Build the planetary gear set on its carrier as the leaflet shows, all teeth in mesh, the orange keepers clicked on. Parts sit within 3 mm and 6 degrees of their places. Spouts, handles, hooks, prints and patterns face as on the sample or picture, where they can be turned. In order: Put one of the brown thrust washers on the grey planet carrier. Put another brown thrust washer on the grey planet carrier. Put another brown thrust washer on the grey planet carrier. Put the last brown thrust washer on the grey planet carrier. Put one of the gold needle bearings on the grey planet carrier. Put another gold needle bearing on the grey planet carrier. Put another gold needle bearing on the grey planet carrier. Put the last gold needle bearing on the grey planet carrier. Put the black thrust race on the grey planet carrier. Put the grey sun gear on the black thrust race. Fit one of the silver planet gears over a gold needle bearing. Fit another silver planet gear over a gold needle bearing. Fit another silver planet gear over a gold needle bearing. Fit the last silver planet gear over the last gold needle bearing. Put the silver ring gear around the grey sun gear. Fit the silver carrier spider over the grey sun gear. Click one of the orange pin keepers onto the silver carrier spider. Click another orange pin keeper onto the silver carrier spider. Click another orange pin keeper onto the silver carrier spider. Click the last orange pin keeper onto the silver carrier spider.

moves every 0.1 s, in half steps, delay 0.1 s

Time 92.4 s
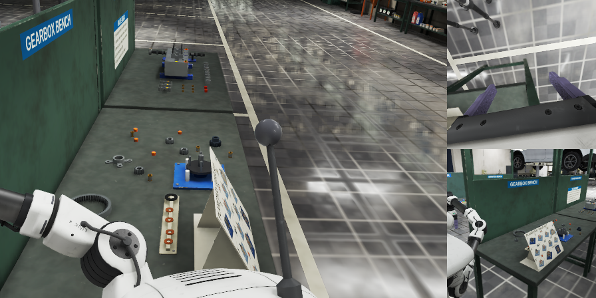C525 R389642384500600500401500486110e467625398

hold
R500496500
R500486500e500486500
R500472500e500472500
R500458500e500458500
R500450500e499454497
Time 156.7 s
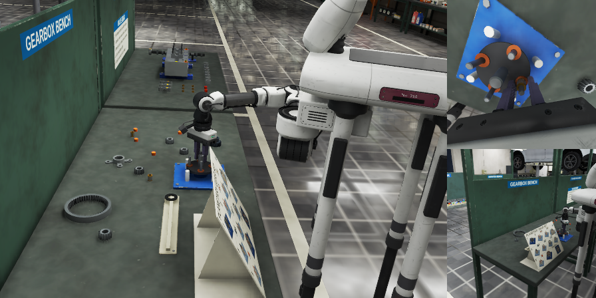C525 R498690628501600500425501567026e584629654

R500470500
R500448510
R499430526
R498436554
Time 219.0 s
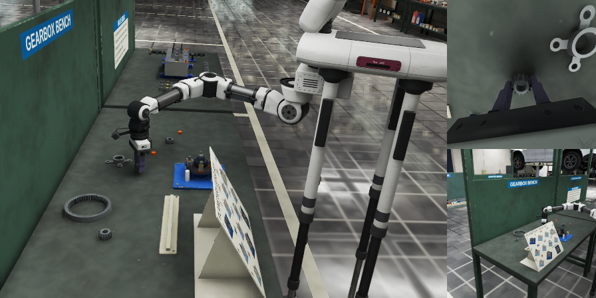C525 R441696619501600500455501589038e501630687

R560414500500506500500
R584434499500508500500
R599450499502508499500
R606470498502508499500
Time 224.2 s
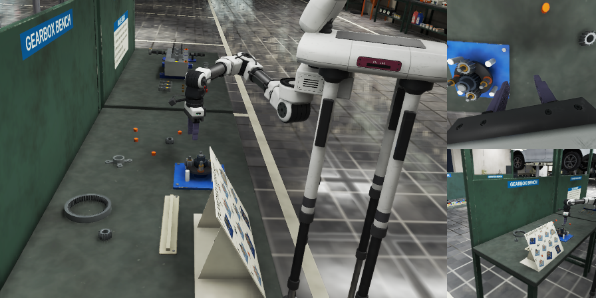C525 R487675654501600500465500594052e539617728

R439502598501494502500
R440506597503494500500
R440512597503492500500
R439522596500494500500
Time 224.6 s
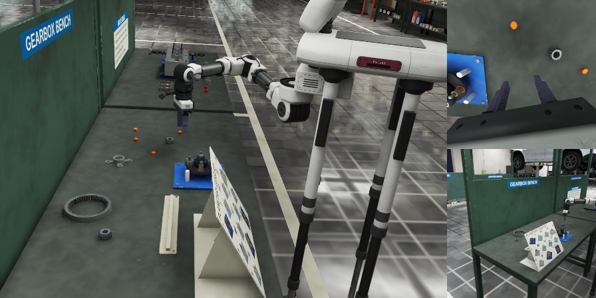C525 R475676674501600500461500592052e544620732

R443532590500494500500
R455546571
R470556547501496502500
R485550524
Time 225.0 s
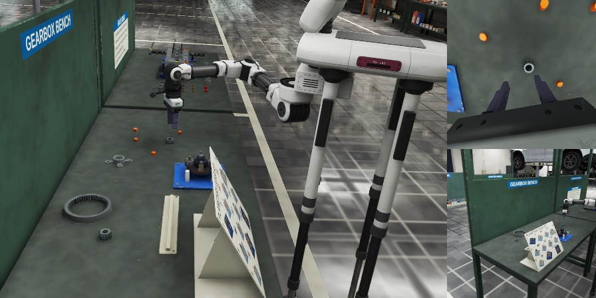C525 R464682691501600500458501591052e544625733

R496536508
R500520500
R500512497e498514501
hold
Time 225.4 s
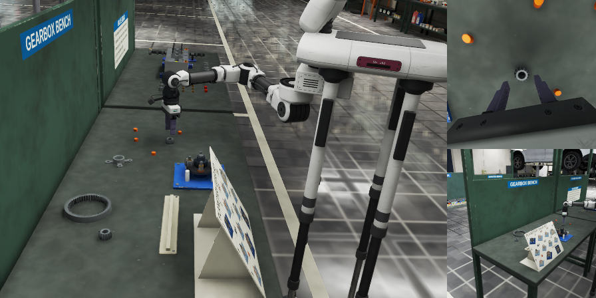C525 R462690694501600500457500590052e543629734

R499502498
hold
R500500500
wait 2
R500514500500506500500
R501532502500512500500
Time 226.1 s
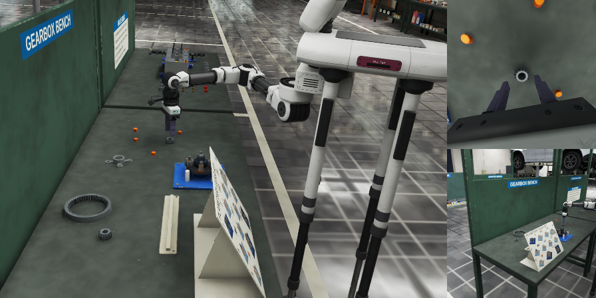C525 R462690694500600500457500590052e543631734

R501548502500512500500
R500552503500510500500
R500544500
R500532500
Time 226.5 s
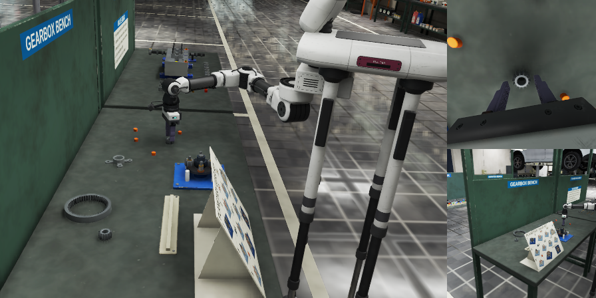C525 R462698694501600500464500593052e543634734

R500518500
R500510500
hold
hold
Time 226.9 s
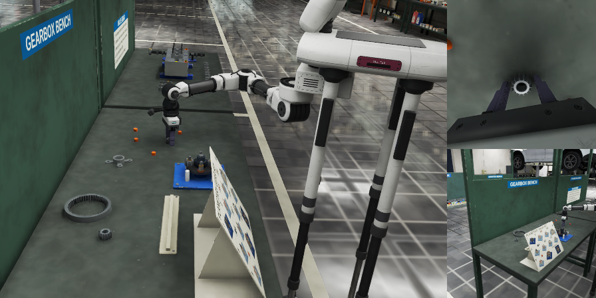C525 R462702694500600500464500593051e543636734

R500506500502500499480
hold
hold
hold
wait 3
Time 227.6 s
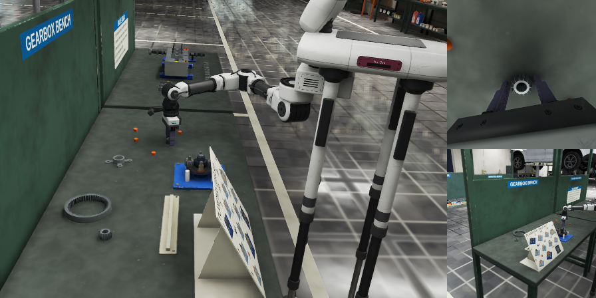C525 R462702694501600500464501593051e543636734

hold
hold
hold
R498506504500500500493
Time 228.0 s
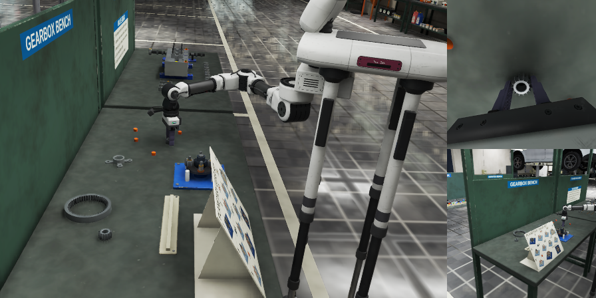C525 R462702694501600500464501593038e543636734

R498506504500500500504
hold
R500506500
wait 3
R500486500
R500462500
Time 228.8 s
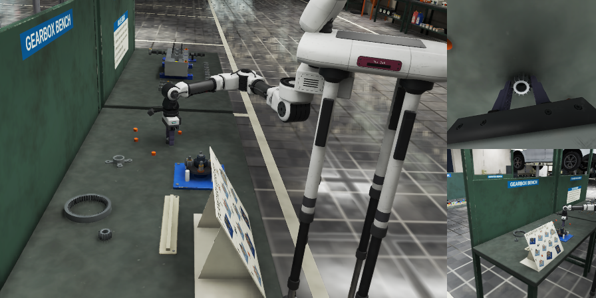C525 R462702695501600500464501593038e543636734

R501428494501494502500
R508408487500484500500
R518404467500472500500
R527416450500466500500
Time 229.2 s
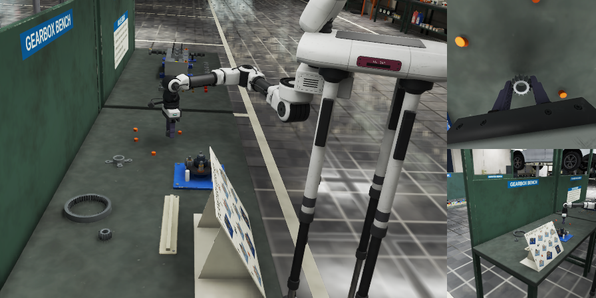C525 R463691693500600500460500592038e543630734

R537436432500462500500
R543454420500462500500
R548472414499460498500
R549482411499460498500
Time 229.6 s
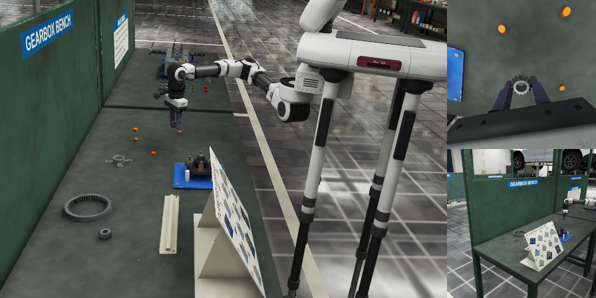C525 R469677681500600500438500579038e543623733

R549490408499462498500
R549496408500462500500
R551500407500462500500e468502481
R549500408500460500500e463504478
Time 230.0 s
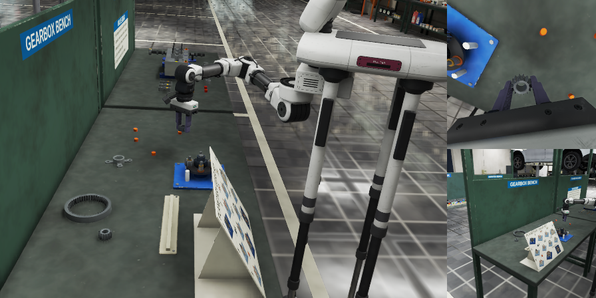C525 R479675663500600501420500559038e540621730

R549500408499460498500e457506472
R549500408499460498500
R551500407499462498500
R549504411500464500500
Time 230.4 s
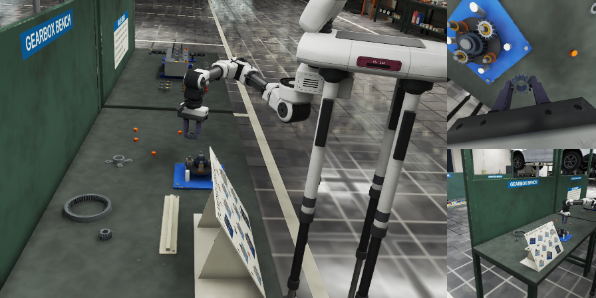C525 R489675645501600501406500535038e531622725

R541514427500474500500
R530528447500486500500
R517532472499494498500
R506528488
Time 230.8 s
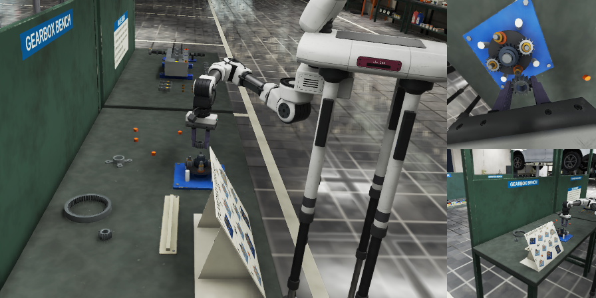C525 R498678630500600501401500517038e522622717

R500520500
R500512500
hold
hold
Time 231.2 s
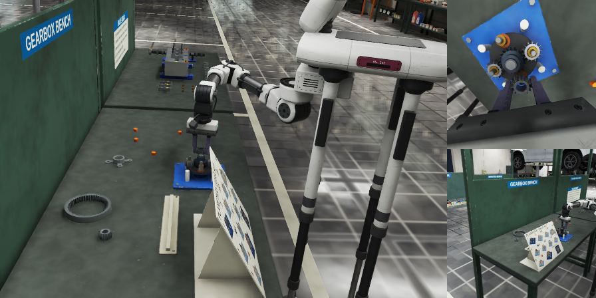C525 R498682629501600501401501516038e521624716

hold
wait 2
R498504501
R498508501
R499514498
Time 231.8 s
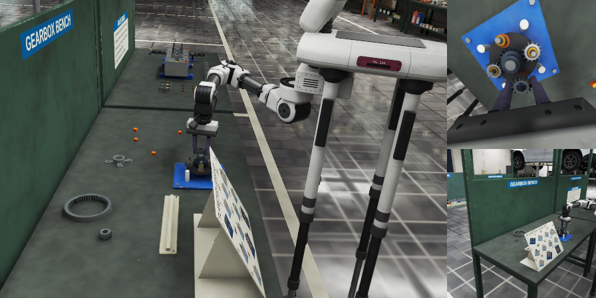C525 R498683629501600501401501516038e521624716

R500518497
R502524499
R501528502
R501522502
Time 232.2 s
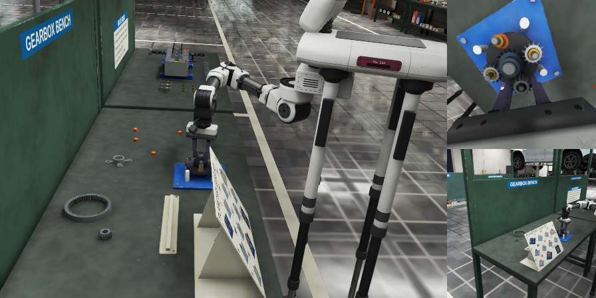C525 R498687629501600501401501516038e521626716

R500514500
hold
hold
hold
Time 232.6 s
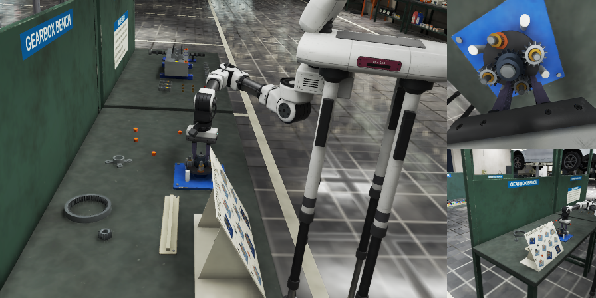C525 R498690629501600501401501516038e520627716

R500502500500500500510
R500502500500500500505
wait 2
R500490500
R500474500
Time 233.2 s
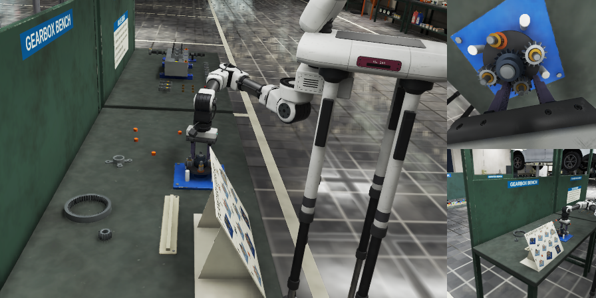C525 R498690629501600501401501516048e520627716

R500454500
R500434500
R500432500
R498446501
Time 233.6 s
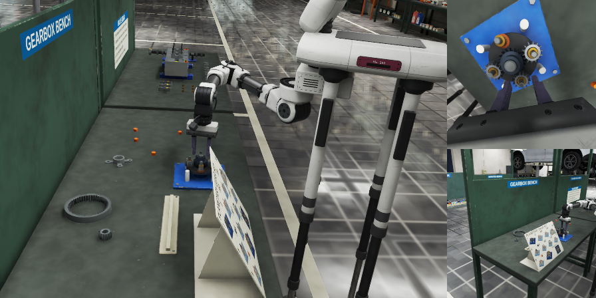C525 R498682629501600501401501516043e521623716

R498470501
hold
hold
hold
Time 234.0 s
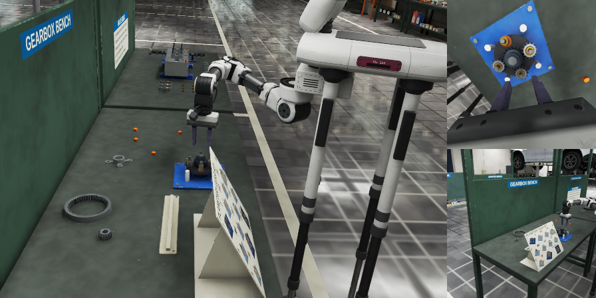C525 R498674629501600501401501516043e522620716

R501500502
B500501500
R501500504 B500502500
R500500507 B499503500
R502500509 B499504500
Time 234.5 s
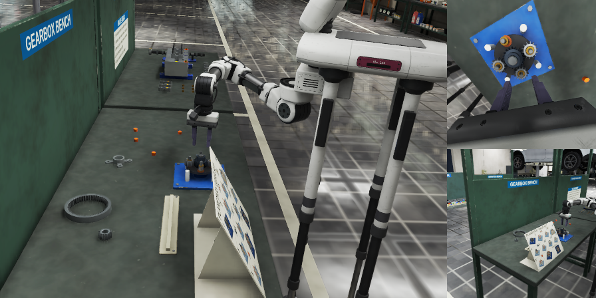C525 R498674629501600501401501516043e522620716

R502500509 B499505500
R501500512 B499506500
R500500513 B499507500
R502500516 B499508500
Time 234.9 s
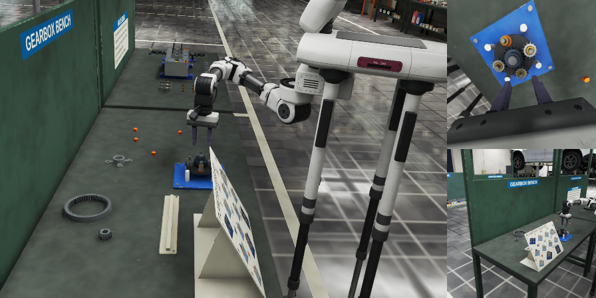C525 R498674629501600501401501516043e523620715

R503500518 B499509500
R503500520 B498509500
R503500520 B498510500
R502500523 B498511500
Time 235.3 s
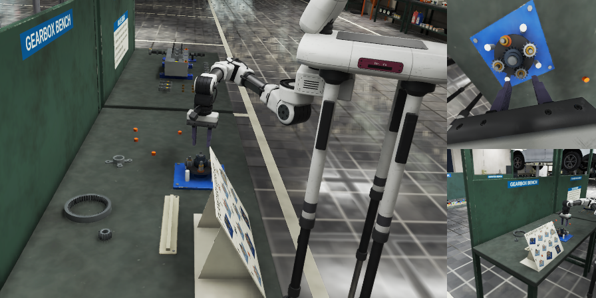C525 R498674629501600501401501516043e526620715

R502500523 B498512500
R502500526500502500500 B497513500
R503500528 B497514500
R504500529 B497514500
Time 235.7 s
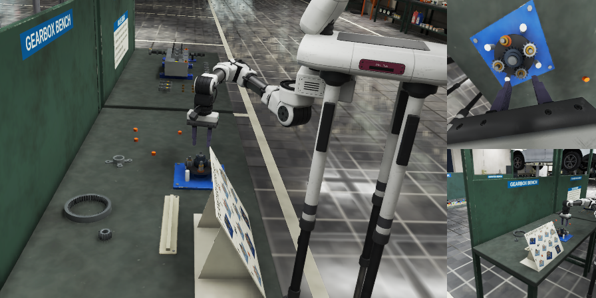C525 R498674629501600500401501517043e529621713

R503500530 B498515500
R504500532 B498515500
R504500532 B497516500
R504500532e527512520 B497517500
